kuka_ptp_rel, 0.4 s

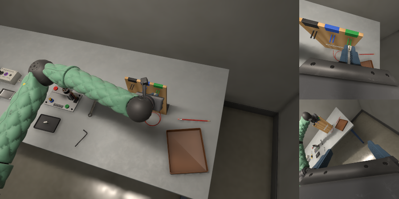R joints 84 43 -49 105 -72 75 16, 747 -86 438, 17 78 -60, 80 -46 -37, 110. L joints -21 97 32 108 -126 106 95, 631 772 274, 10 70 -71, 99 -13 0, 9. Torso joints 571. Camera 745 319 1038, -15 49 -86, 98 17 -7

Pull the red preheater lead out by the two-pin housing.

R: PTP_REL {A1 0.05, A2 -0.02, A3 -0.01, A4 0.02, A5 -0.02, A6 0.01, A7 0.06}
L: PTP_REL {A1 2.79, A2 0.83, A3 4.18, A4 2.99, A5 2.70, A6 1.97, A7 -5.86}
L: GRIP(0.0)
